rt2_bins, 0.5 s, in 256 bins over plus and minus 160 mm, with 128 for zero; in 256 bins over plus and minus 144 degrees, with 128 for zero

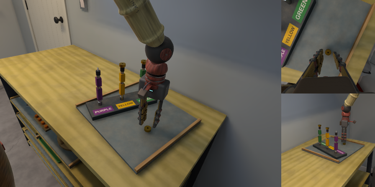R 553 -356 66, 1 1 -100, 8 -100 -1, 37. Base. Camera 107 -547 496, 74 40 -54, 51 -85 8

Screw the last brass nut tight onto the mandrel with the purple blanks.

0 127 127 106 127 129 128 214 128 128 128
